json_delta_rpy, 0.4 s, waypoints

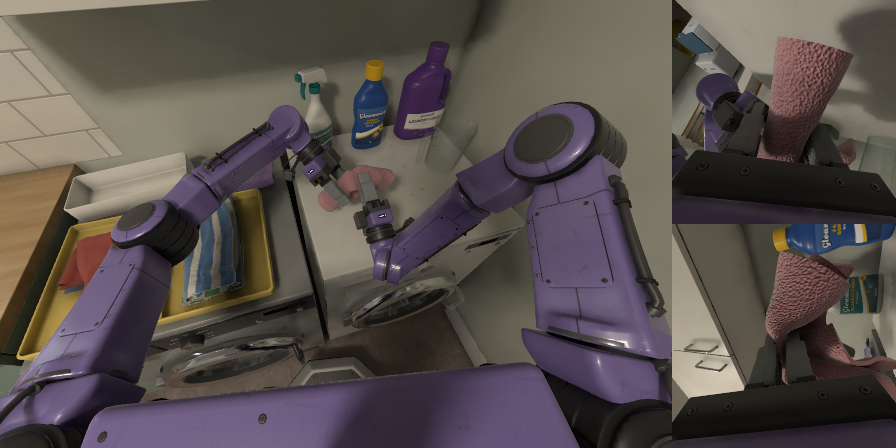R 534 -109 148, 91 18 37, 36 7 -93, 13. L 531 -73 102, -44 -62 -65, 88 -42 -21, 46. Base. Head -5 55. Camera 122 -7 560, 57 -5 -82, -9 -100 0

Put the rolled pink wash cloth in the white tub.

{"right": {"position": {"x": 0.0, "y": 0.0, "z": 0.2}, "rotation": {"roll": 0.0, "pitch": -0.1, "yaw": 0.0}, "grip": 0.11}, "left": {"position": {"x": -0.7, "y": 0.2, "z": 0.4}, "grip": 0.42}, "base": {"forward": 0.1, "left": 0.0, "turn_left": 0.0}}
